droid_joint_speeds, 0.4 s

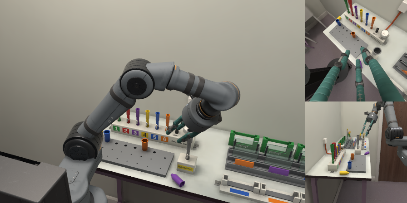R joints -9 85 30 78 -13 120 -24, 421 -225 1037, 36 49 -80, 93 -18 31, 42. Torso joints 701. Base. Camera -390 -394 1641, 82 27 -50, 32 -95 2

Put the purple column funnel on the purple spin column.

[0.32, 0.03, 0.71, -0.10, 0.10, -0.10, 1.17, 0.67, 0.000, 0.000, 0.000, 0.000]
